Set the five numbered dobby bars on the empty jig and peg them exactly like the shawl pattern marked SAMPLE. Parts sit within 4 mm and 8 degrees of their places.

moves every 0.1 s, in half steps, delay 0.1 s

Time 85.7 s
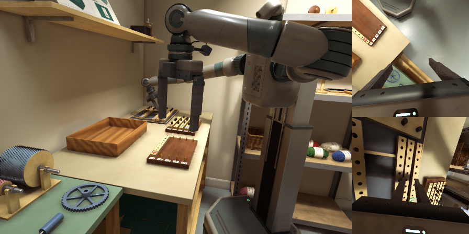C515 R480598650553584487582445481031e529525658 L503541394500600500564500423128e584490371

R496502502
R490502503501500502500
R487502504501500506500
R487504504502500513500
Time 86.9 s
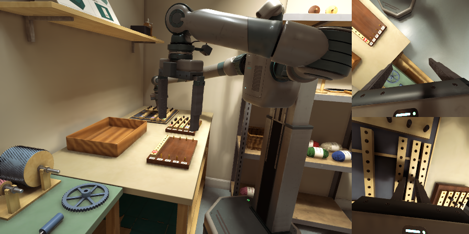C515 R478603651516599497596483478031e546522675 L503541394500600501564500423128e584490371

R503504496504500531500
hold
hold
R502498499501500502485
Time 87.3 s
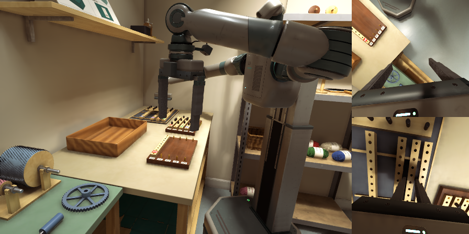C515 R478604650500600500597500478031e556519681 L503541394500600500564500423128e584490371

R502498499500500500500
hold
hold
hold
hold
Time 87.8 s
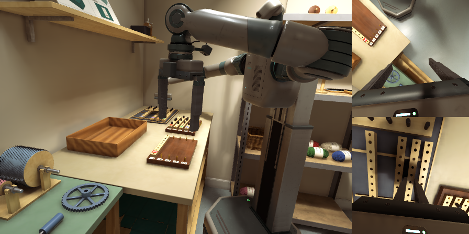C515 R478604650500600500597500477023e556518681 L503541394500600500564500423128e584490371

R502476499500500500490
R502452499e500478504
R504428494
R506418481
R508422449
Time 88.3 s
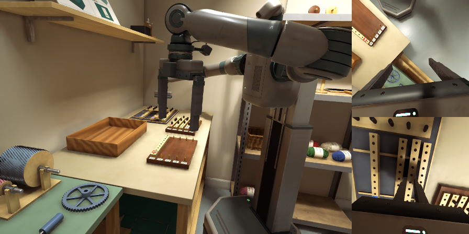C515 R478598650500600500597500477023e556516682 L503541394500600500564500423128e584490371

R510432415
R513448385
R515462368
R516472359
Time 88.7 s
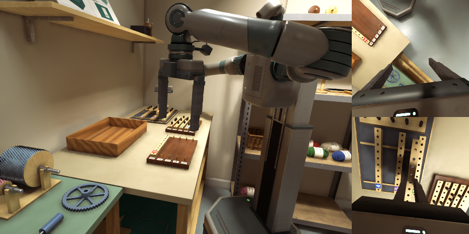C515 R480587639500600500597500477023e554514681 L503541394500600500564500423128e584490371

R516482354
R517490353
R517494353
R517496353e422528431
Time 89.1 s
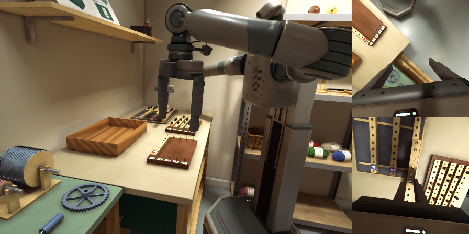C515 R482584617500600500597500477023e545518674 L503541394500600500564500423128e584490371

R517496353
R517498353
R517498353
R517498353
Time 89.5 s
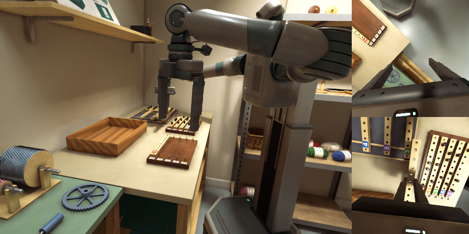C515 R485584593500600500597500477023e533523663 L503541394500600500564500423128e584490371

R519498353
R519498353
R517498353
R517498353
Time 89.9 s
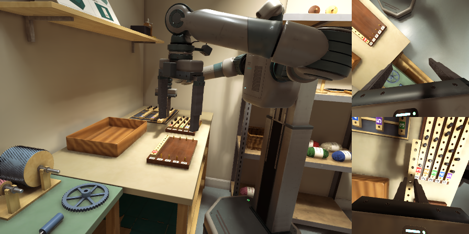C515 R487584570500600500597500477023e521528647 L503541394500600500564500423128e584490371

R517496353e436498378
R517498353e438484374
R516498354e446486371
R517500353e455496366
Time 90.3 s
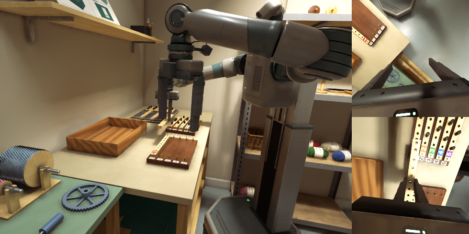C515 R490584546500600501597500477023e510529627 L503541394500600500564500423128e584490371

R516504356
R516512356
R516522361
R516534365
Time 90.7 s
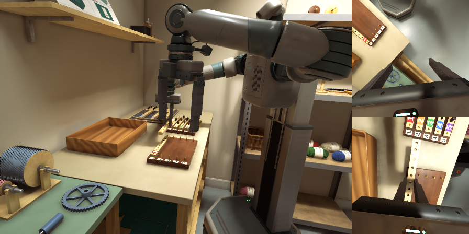C515 R492585523500600501597500477023e504529606 L503541394500600501564500423128e584490371

R516540374
R514538397
R511528423
R507516454
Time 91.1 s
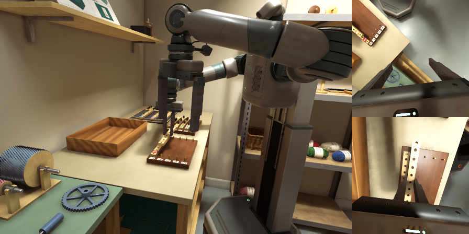C515 R495591502501600501597500477023e504533586 L503541394500600501564500423128e584490371

hold
hold
hold
hold
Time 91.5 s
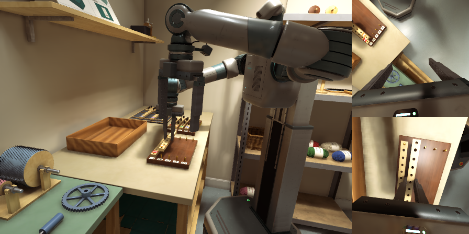C515 R495593496500600500597500477023e504534581 L503541394500600501564500423128e584490371

hold
R503510501500500500508
R501520502
R501532502
R501534502
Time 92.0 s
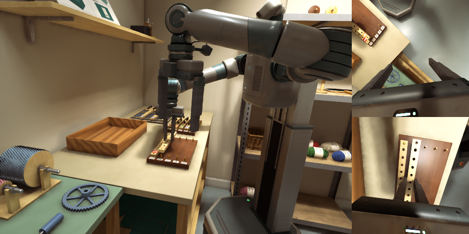C515 R495595496500600500597500477024e505535580 L503541394500600501564500423128e584490371

R503536501
R503532501
R503522501
hold
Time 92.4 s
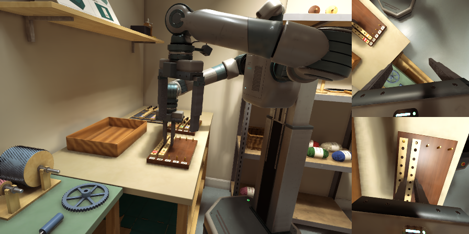C515 R495601496500600500597500478024e506538580 L503541394500600501564500423128e584490371

hold
hold
R503502501500500500510
R503502501500500500504
hold
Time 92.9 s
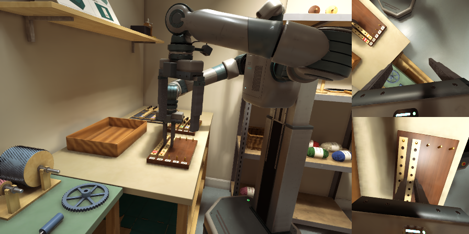C515 R496602496500600500597500478031e506538580 L503541394500600501564500423128e584490371

hold
R502498504
R502496504
hold
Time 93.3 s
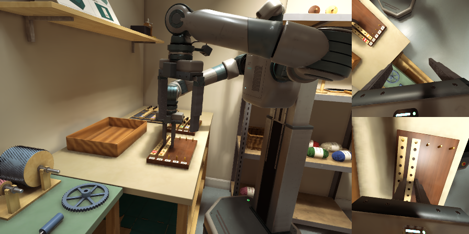C515 R495602496500600500597500478028e506539580 L503541394500600501564500423128e584490371

R501490502
R501484502
R501466502
R502450508
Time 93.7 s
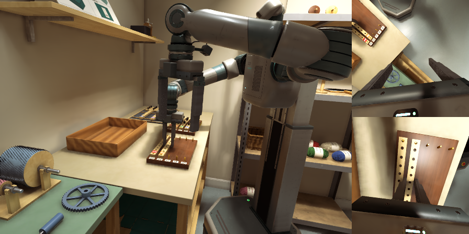C515 R495601496500600500597500478028e506538580 L503541394500600501564500423128e584490371

R500442531
R500442560e487468555
R497448595
R496452620
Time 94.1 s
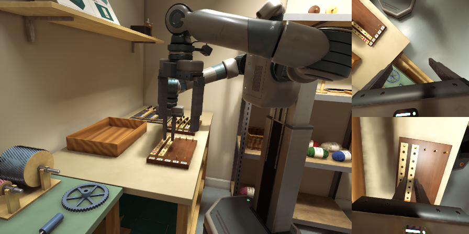C515 R495593499500600500597500478028e504534584 L503541394500600501564500423128e584490371

R496460638
R498470646500500500508
R497482648
R498490650
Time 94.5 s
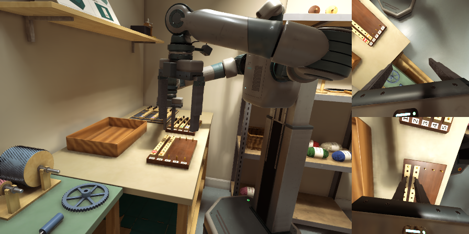C515 R494587519499600500597501478030e504531603 L503541394500600501564500423128e584490371

R498496650
R498498650
R496498651
R496498651
